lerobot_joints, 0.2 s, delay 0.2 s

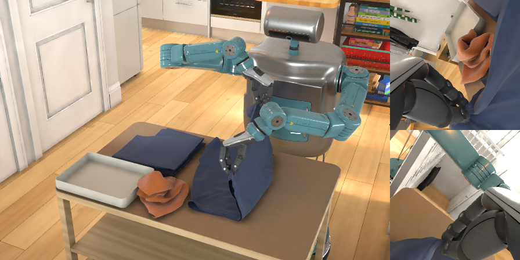R joints 119 40 -74 123 113 -65 3, 370 -34 1071, 1 5 -100, 9 99 5, 0, tips 14 34 124, 21 47 124, 4 46 125. L joints 94 8 -63 62 74 -63 -37, 675 -34 964, 37 0 -93, -19 98 -7, 0, tips 15 -37 126, 23 -51 126, 5 -50 127. Torso joints 202. Base. Camera 1942 439 1829, -80 -38 -47, -43 91 0
{"right_j1.pos": 119.1, "right_j2.pos": 40.0, "right_j3.pos": -73.5, "right_j4.pos": 122.5, "right_j5.pos": 113.3, "right_j6.pos": -65.1, "right_j7.pos": 2.9, "right_grip.pos": 0, "right_thumb_x.pos": 14.3, "right_thumb_y.pos": 33.5, "right_thumb_z.pos": 124.5, "right_index_x.pos": 20.8, "right_index_y.pos": 46.6, "right_index_z.pos": 124.4, "right_middle_x.pos": 4.2, "right_middle_y.pos": 46.5, "right_middle_z.pos": 125.1, "left_j1.pos": 94.2, "left_j2.pos": 7.5, "left_j3.pos": -62.6, "left_j4.pos": 61.9, "left_j5.pos": 74.2, "left_j6.pos": -63.0, "left_j7.pos": -37.0, "left_grip.pos": 0, "left_thumb_x.pos": 15.2, "left_thumb_y.pos": -36.7, "left_thumb_z.pos": 125.8, "left_index_x.pos": 23.3, "left_index_y.pos": -50.7, "left_index_z.pos": 125.9, "left_middle_x.pos": 4.6, "left_middle_y.pos": -50.0, "left_middle_z.pos": 127.1, "t1.pos": 202.3, "forward.pos": 0.0, "left.pos": 0.0, "turn_left.pos": 0.0}

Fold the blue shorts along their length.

{"right_j1.pos": 114.5, "right_j2.pos": 52.5, "right_j3.pos": -72.2, "right_j4.pos": 128.6, "right_j5.pos": 116.6, "right_j6.pos": -64.2, "right_j7.pos": -5.0, "right_grip.pos": 0, "right_thumb_x.pos": 16.6, "right_thumb_y.pos": 47.3, "right_thumb_z.pos": 120.2, "right_index_x.pos": 20.2, "right_index_y.pos": 38.6, "right_index_z.pos": 120.4, "right_middle_x.pos": 4.8, "right_middle_y.pos": 42.3, "right_middle_z.pos": 122.8, "left_j1.pos": 93.6, "left_j2.pos": 4.5, "left_j3.pos": -65.7, "left_j4.pos": 61.7, "left_j5.pos": 70.4, "left_j6.pos": -58.8, "left_j7.pos": -31.8, "left_grip.pos": 0, "left_thumb_x.pos": 16.2, "left_thumb_y.pos": -56.5, "left_thumb_z.pos": 119.0, "left_index_x.pos": 20.3, "left_index_y.pos": -38.8, "left_index_z.pos": 121.1, "left_middle_x.pos": 4.9, "left_middle_y.pos": -42.1, "left_middle_z.pos": 123.1, "t1.pos": 202.7, "forward.pos": -0.1, "left.pos": 0.0, "turn_left.pos": 0.0}
